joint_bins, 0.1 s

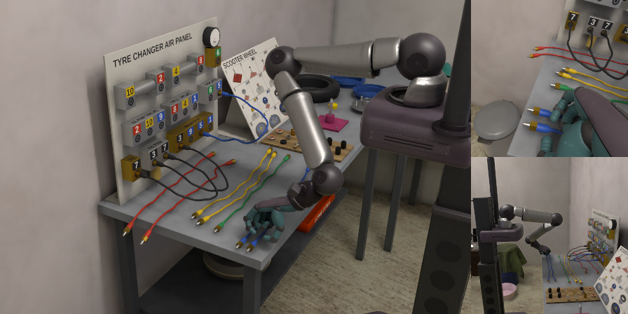R joints -5 100 41 117 13 -84 -10, 329 304 822, 12 41 -90, 99 -14 7, 12, tips 18 28 106, 18 66 108, 6 44 74, -10 40 66, -22 40 59. Torso joints 846. Base. Camera -173 1310 1616, 44 -78 -45, -87 -50 1

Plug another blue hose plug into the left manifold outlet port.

124 133 133 122 135 118 130 32 128 128 128 128 128 128 128 128 128 128 128 128 128 128 128 128 128 128 128
